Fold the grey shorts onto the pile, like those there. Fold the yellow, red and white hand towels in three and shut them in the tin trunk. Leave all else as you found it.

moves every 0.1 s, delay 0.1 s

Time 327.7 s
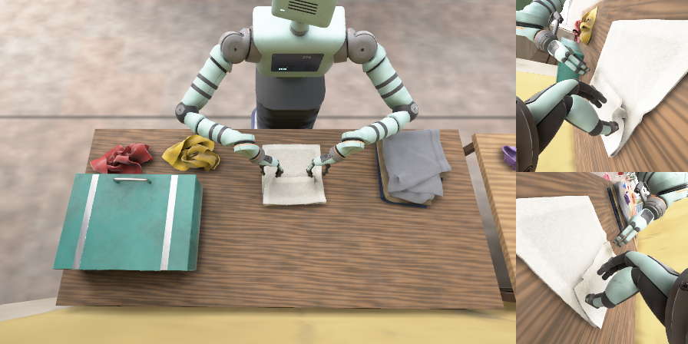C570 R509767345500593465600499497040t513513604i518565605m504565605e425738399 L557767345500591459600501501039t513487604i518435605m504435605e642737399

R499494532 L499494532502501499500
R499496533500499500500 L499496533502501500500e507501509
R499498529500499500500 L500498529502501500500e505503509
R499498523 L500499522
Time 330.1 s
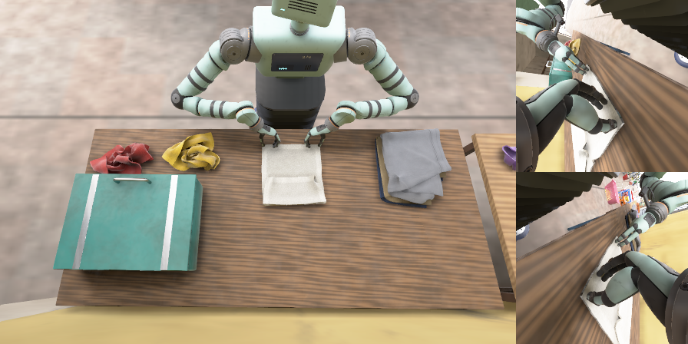C570 R508778381500591458600500500032t513517604i518561605m504561605e417748421 L558778380500591458600500499031t512483605i518439605m504439606e650747419

hold
L500499501
R500500500 L500500500
L500500500
R500501500 L500501500
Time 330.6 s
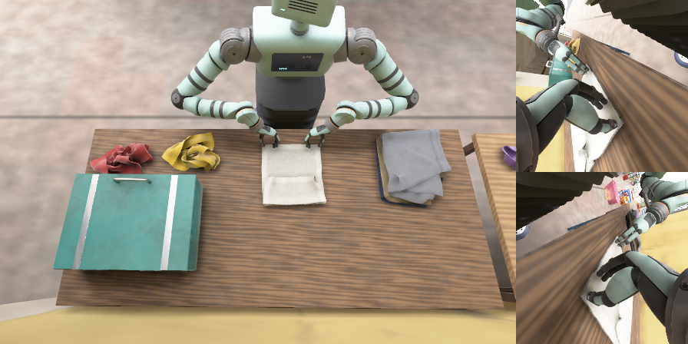C570 R508779380500591458600500500032t513517604i518561605m504561605e417748421 L558778380500591458600500499031t512483605i518439605m504439606e650747419

R500501500 L500501500
R500501500 L500501500
R500501499 L500501500
L500501500
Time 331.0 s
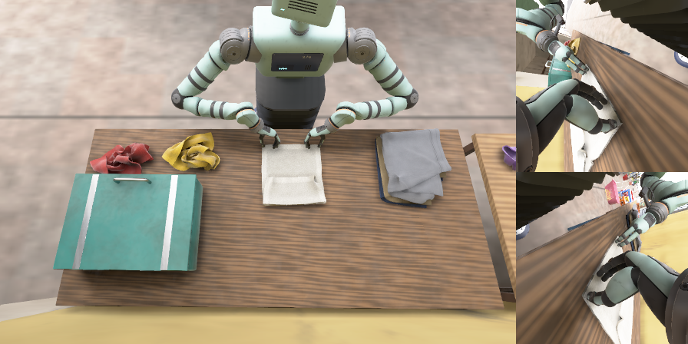C570 R508779380500591458600499500032t513517604i518561605m504561605e417748421 L558779380500591458600500499031t512483605i518439605m504439606e650747419

R500500500499500501500i500501501 Li500499501
hold
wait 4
Ri501500500 Lt500499500i500500501m500502500
Rt500505500i501495500m500495500 Lt500494500i500505500m500506500
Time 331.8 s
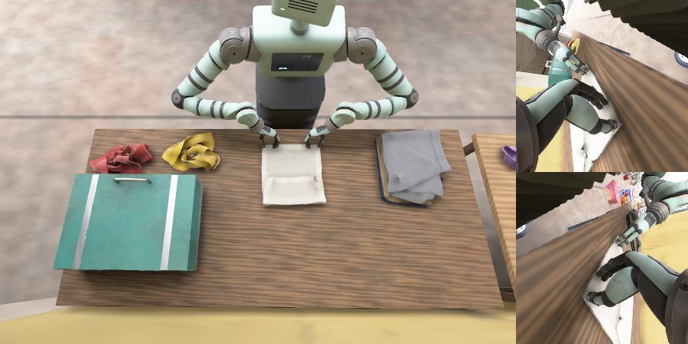C570 R508779380500591457600500500031t512517604i517561605m504561605e417749421 L558779380499591458600500499031t512483605i518440606m504439606e650747419

R501501500i500495500 L499500499i500506500
Ri500495500 L499501499t500495500i500508500m500506500
R501501499t500504500i500494500m500495500 L499501500t500495500i500507500m500506500
R501501499t500504500i500494500m500495500 L499501500t500495500i500504500m500506500
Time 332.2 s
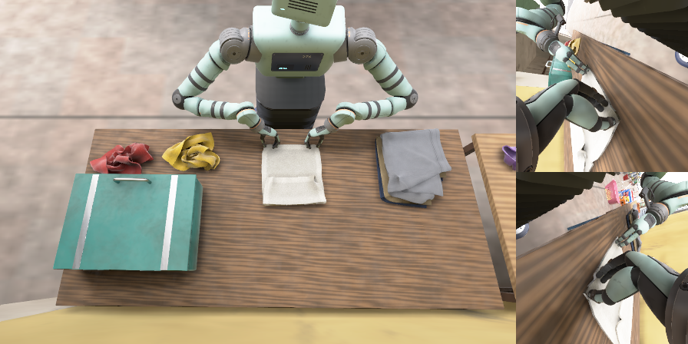C570 R509779380500591457600500500023t512521604i517558606m504557605e418749421 L557779380499591458600501499021t512477605i517443606m504445606e649747419

R501501500t500504500i500494500 L499501500i500502499m500506500
R501501500t500504500i500498499m500495500 L499501500t500495500m500506500
R501501499t500504500m500495500 L498501500t500495500m500506499
R501501499t500504500m500495500 Lt500494500m500507499
